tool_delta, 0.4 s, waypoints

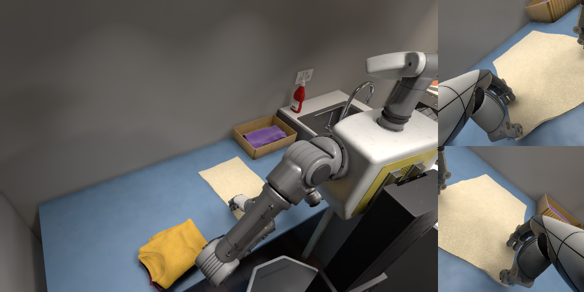R 339 1047 841, -3 100 5, -53 -6 84, 47, tips 13 19 134, 25 82 135, 6 83 135, -11 83 131. L 161 1047 730, -3 100 5, 53 6 -84, 47, tips 13 -19 134, 25 -83 135, 7 -82 135, -12 -83 132. Base. Camera 1081, 4 66 75, 100 -5 0

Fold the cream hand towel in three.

R500499513501499500501t500501500i500499500r500500500 L500500513t500500500i500500500r500500500 B500500500
